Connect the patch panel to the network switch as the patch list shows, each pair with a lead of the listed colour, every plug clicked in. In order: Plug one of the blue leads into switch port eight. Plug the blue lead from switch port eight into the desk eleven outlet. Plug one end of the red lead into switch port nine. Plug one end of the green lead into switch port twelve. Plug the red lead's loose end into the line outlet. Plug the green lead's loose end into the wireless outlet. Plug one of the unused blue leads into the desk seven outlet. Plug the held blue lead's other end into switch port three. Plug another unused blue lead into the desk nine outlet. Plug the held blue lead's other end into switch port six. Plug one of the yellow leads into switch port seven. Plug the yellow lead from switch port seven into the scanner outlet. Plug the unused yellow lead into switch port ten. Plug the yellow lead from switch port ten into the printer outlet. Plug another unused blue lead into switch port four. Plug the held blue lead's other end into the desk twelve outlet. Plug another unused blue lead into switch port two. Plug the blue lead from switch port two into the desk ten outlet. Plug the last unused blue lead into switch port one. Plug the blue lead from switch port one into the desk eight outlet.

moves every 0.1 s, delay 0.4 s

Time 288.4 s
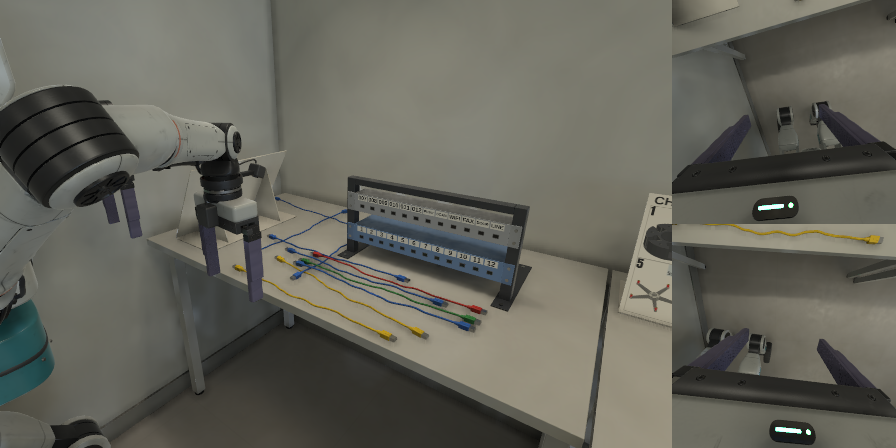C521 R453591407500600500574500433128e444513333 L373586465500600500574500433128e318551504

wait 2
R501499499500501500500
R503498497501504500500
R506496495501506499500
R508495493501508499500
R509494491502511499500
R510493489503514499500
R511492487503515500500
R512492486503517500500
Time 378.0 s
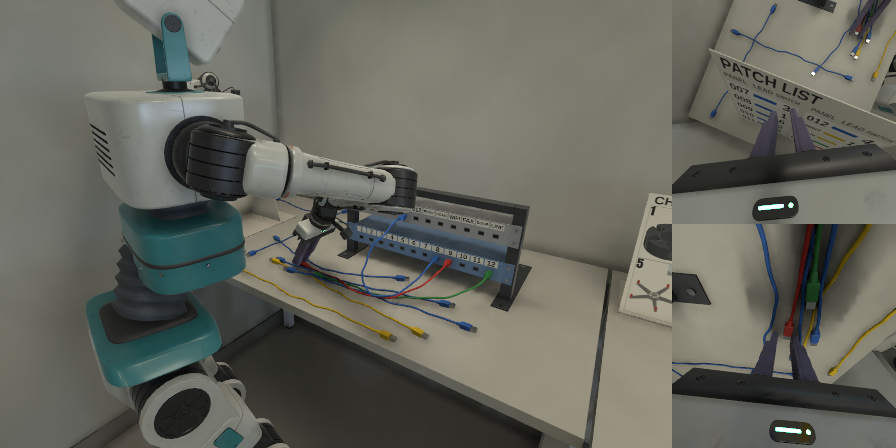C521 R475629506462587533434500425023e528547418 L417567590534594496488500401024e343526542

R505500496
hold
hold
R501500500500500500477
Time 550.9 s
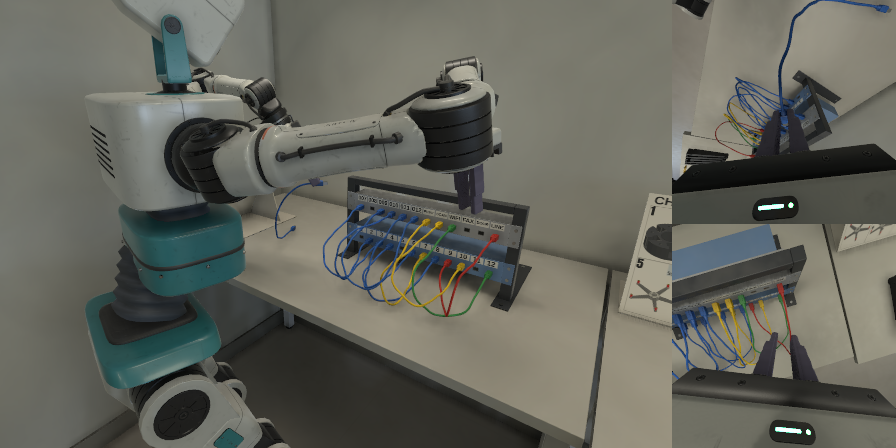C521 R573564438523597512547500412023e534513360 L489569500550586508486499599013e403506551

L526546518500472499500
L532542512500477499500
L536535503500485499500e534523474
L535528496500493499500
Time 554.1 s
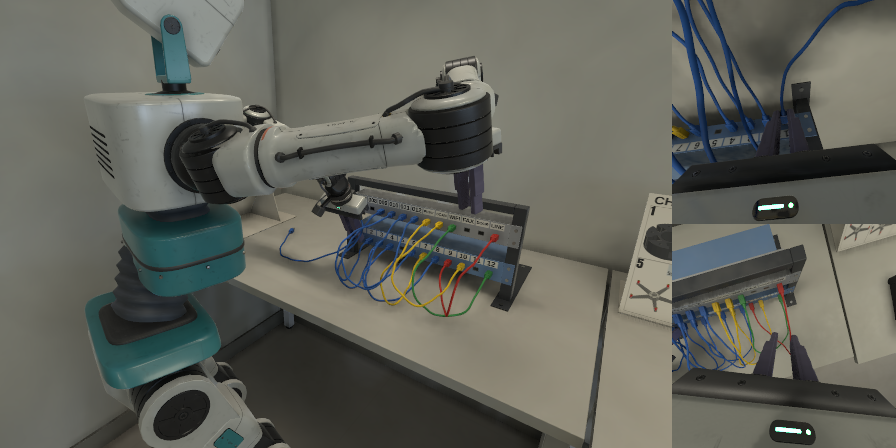C521 R573564438523597512547500412023e534513360 L519614513529587540420500560013e445530531

L507500510
L508500511
L501501501500500500500
L501500501501500499500
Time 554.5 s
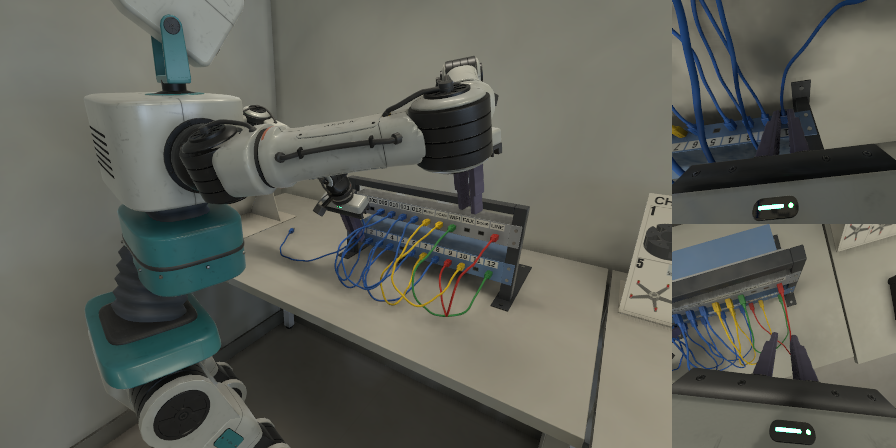C521 R573564438523597512547500412023e534513360 L520614514529587540420499560013e445530531

hold
hold
hold
hold
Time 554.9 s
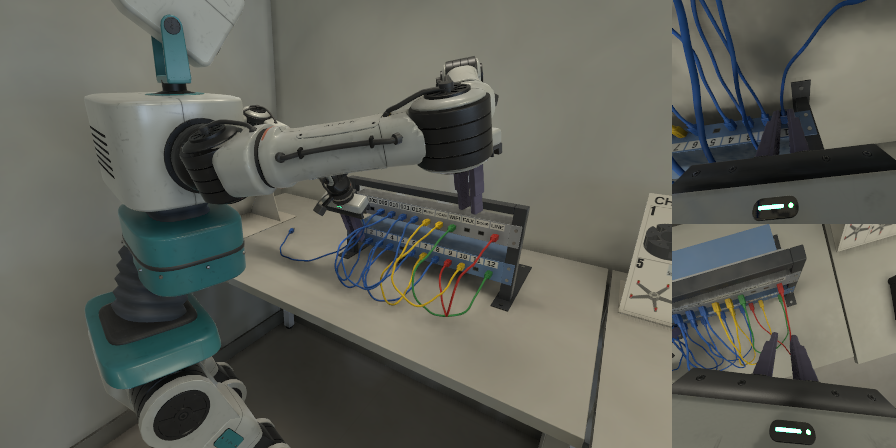C521 R573564438523597512547500412023e534513360 L520614514529587540420499560013e445530531

L501500500500500499500
L500500500500500499515
L500499500500500499507
hold
hold
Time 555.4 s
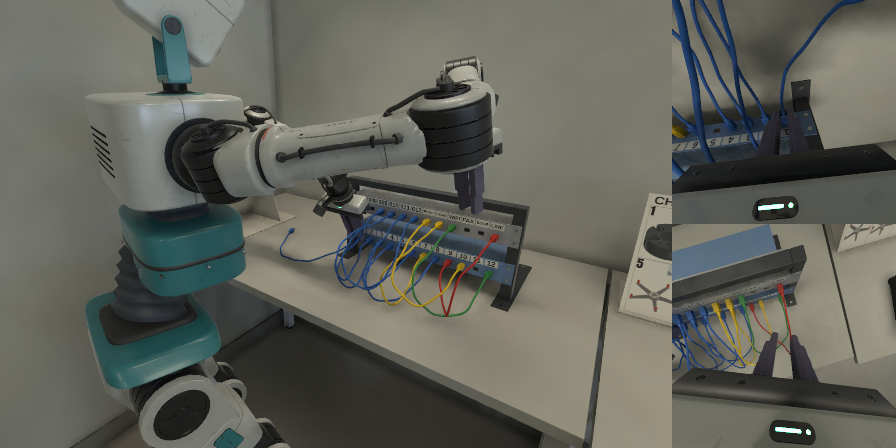C521 R573564438523597512547500412023e534513360 L520614514529587540420499560013e445530531

hold
hold
L500499500
L499492498
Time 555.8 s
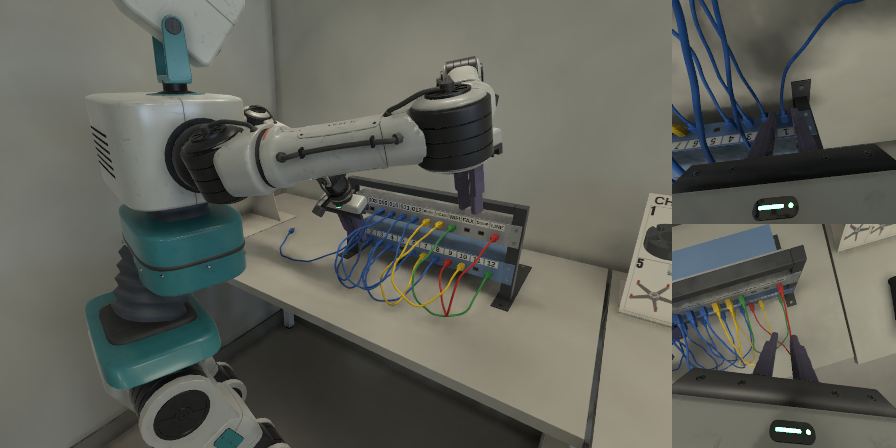C521 R573564438523597512548500412023e534513360 L520613514530586540420500560028e444530531

L496484497
L485483500
L472485505
L459485513
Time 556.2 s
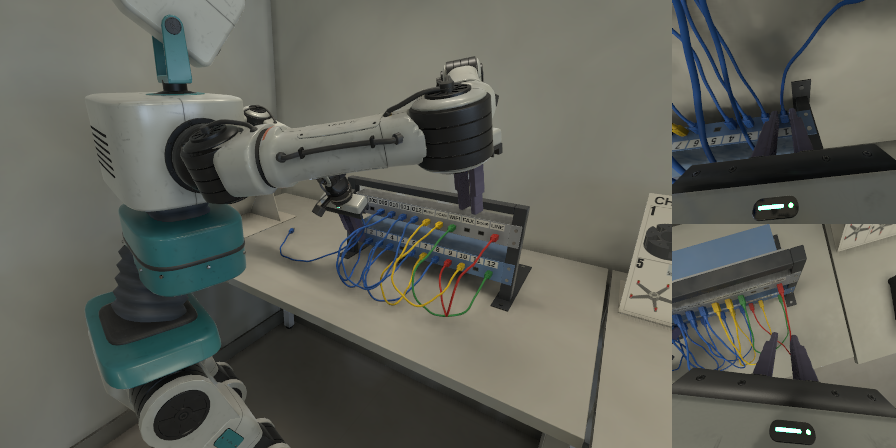C521 R573564438523597512547500412023e534513360 L520613514530586540420500560020e444530531

L449485520499498501500e461484529
L446489528499493501500e458486527
L448494536500487501500
L452500543500483501500
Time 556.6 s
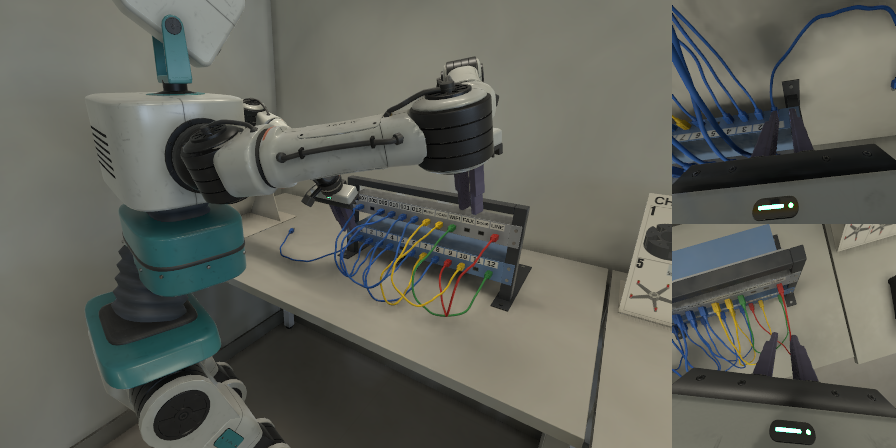C521 R573564438523597512548500412023e534513360 L511606515531586541420500560020e440525535

L455506547500480501503
L458509549500479501500e463503513
L460510549500480501500e464502510
L462515546500484501500e465505508
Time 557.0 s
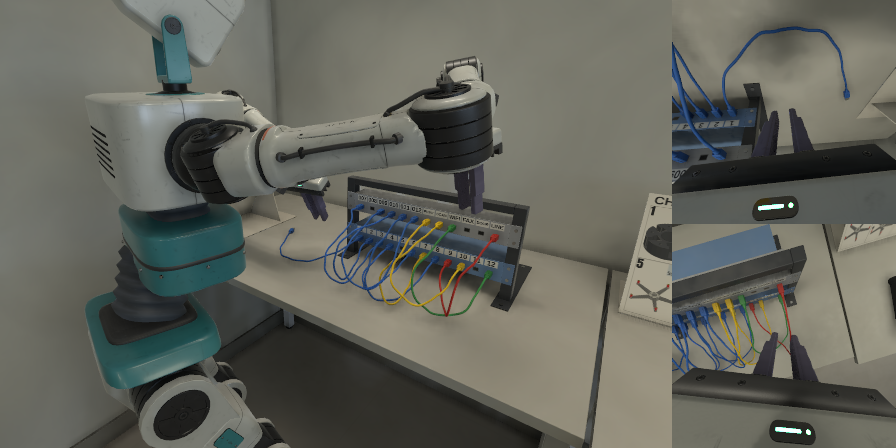C521 R573564438523597512548500412023e534513360 L489601529526586544413501549020e422520547

L466522540500488501500
L475525526501493500500
L485523514
L494514505
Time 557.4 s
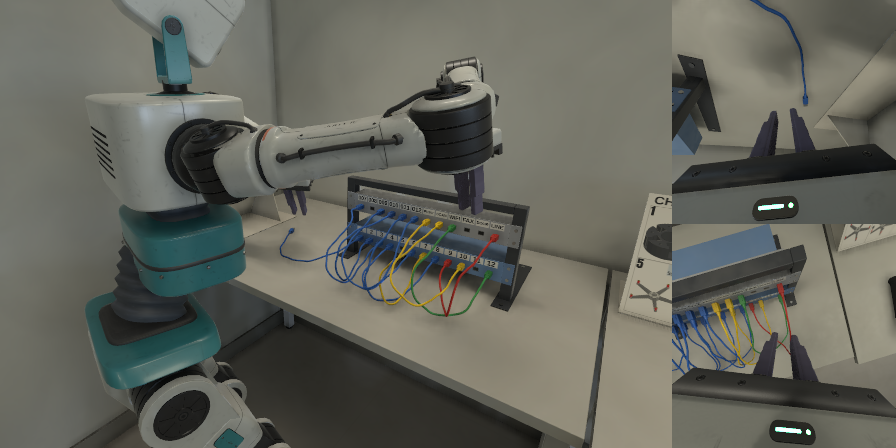C521 R573564438523597512547500412023e534513360 L471605550511587549402501521023e405522554

L498505501
hold
hold
hold
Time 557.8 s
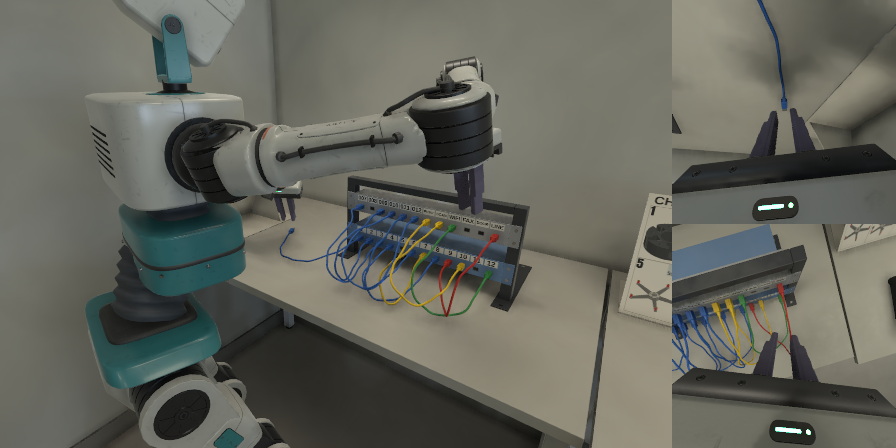C521 R573564438523597512548500412023e534513360 L461615561507586550401500512023e394526556

L501508505500497500504
L502516510500494500500
L503522512499492500500
L503524512500492500500
L501522508500495500500
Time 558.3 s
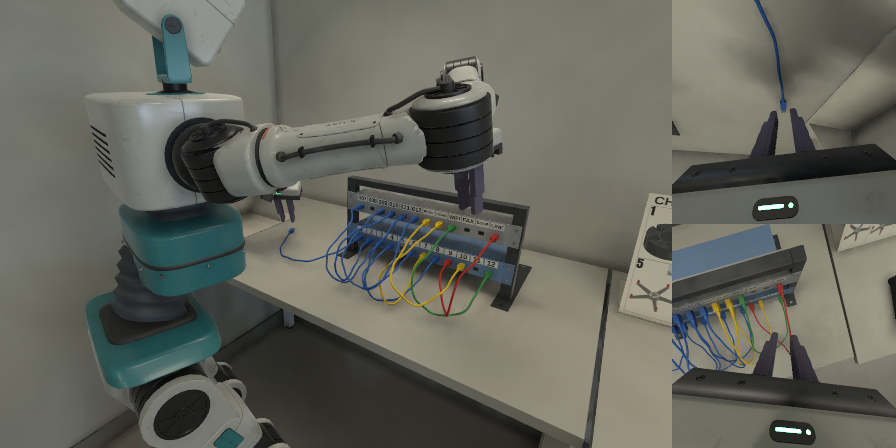C521 R573564438523597512547500412023e534513360 L461616561506586550401500512023e394527556

L500518505e505506499
L500510503
hold
hold
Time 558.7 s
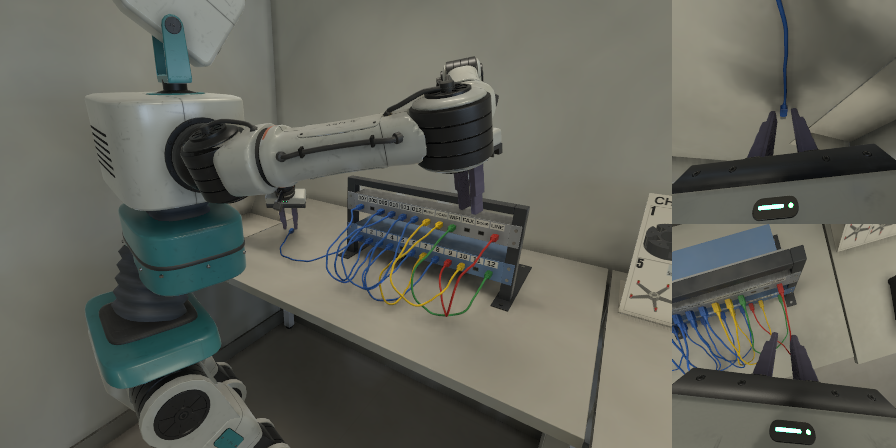C521 R573564438523597512547500412023e534513360 L462626566500587550400500501027e399532555

L499500500500500500473
hold
hold
hold
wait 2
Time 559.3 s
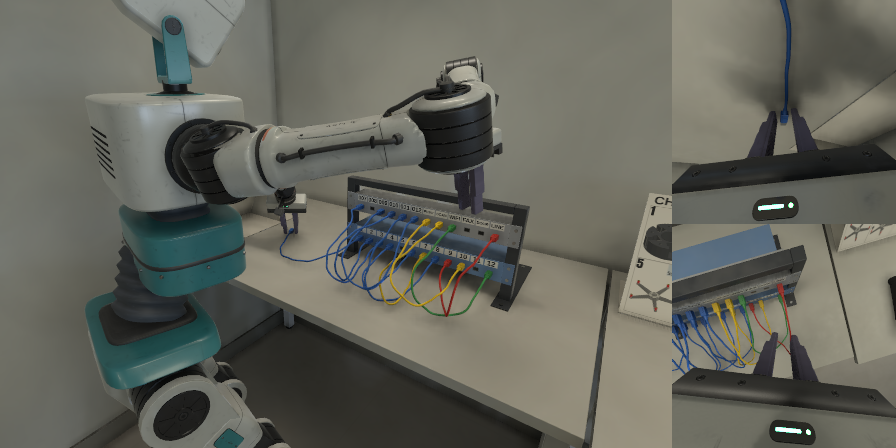C521 R573564438523597512547500412023e534513360 L462629567500587550400500500027e400534555

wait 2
L501486496
L501471491
L502457485500502500500
Re500499500 L504449479500504501500e497475500
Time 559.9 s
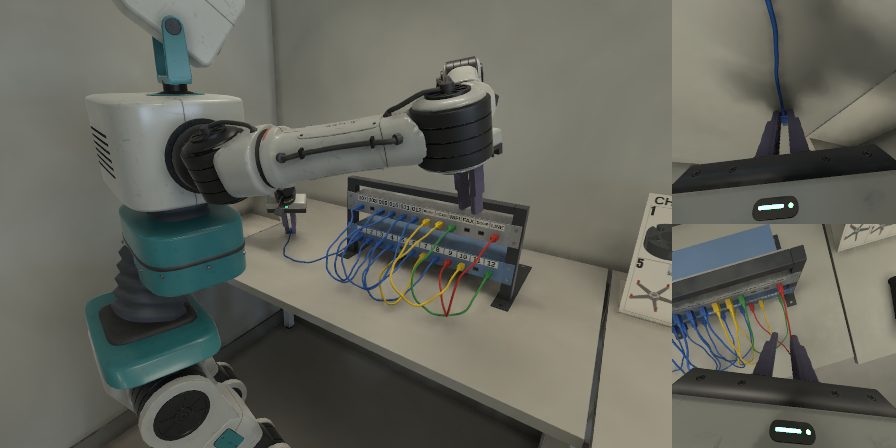C521 R573564438523597512547500412023e534513360 L462629567500587550400500500013e400534555

L507446474500505501500e502473499
L510448469500507501500e506476498
L514454463500510501500e513478496
L518459458500511500500e522479493
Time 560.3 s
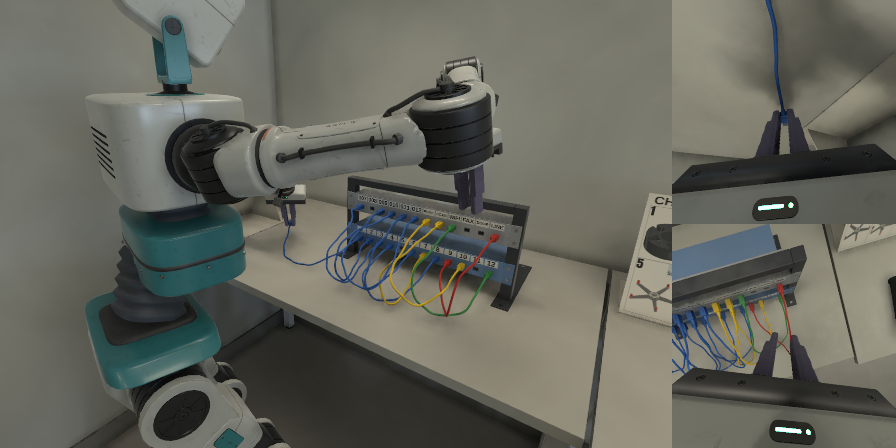C521 R573564438523597512547500412023e534513360 L463618563502587550400501502013e398529555

L521466453500511500500e530481490
L524472450500512501500e536482487
L527477449500512501500e541485483
L530480449499512500500e541487480
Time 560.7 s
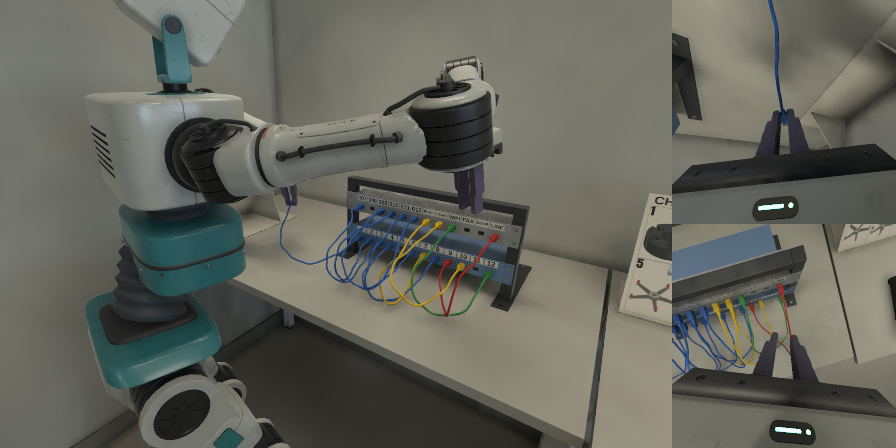C521 R573564438523597512547500412023e534513360 L467595549507587550401500513013e400518554

L534483451499513500500e540488477
L538487452500513499500
L543492455500512499500
L547496460499511500500
